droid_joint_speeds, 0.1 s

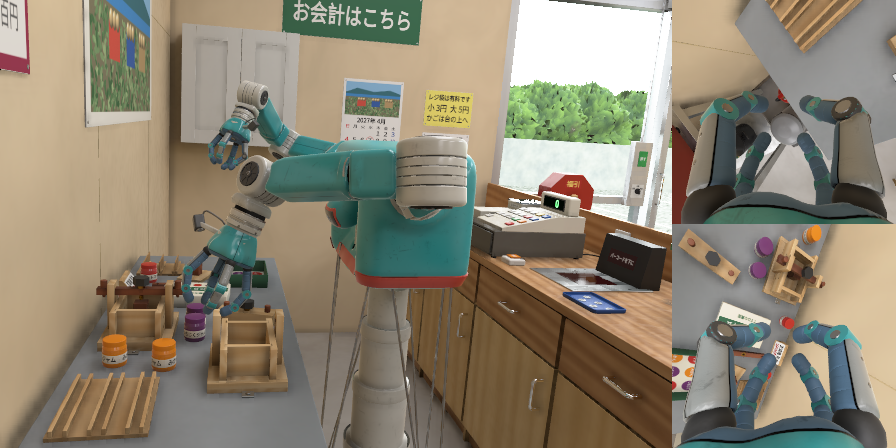R joints 64 74 -24 122 99 -91 84, 416 -248 1192, 36 34 -87, 90 -37 23, 33, tips 0 -26 122, 21 0 121, 0 21 121, -21 0 121. L joints 61 95 -61 129 -107 72 -30, 421 407 1029, 39 13 -91, 11 -99 -10, 44, tips 0 29 123, 29 0 123, 0 -29 123, -29 0 123. Torso joints 482. Base. Camera 389 1289 1332, -18 -97 -19, -98 17 6

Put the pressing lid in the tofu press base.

[0.07, 0.04, -0.32, 0.15, -0.50, -0.27, -0.05, 0.65, 0.000, 0.000, 0.000, 0.000, 0.000, 0.000, 0.000, 0.000, 0.000, 0.000, 0.000, 0.000, 0.00, 0.00, 0.00, 0.00, 0.00, 0.00, 0.00, 0.65, 0.000, 0.000, 0.000, 0.000, 0.000, 0.000, 0.000, 0.000, 0.000, 0.000, 0.000, 0.000, 0.000, 0.000, 0.000, 0.00]
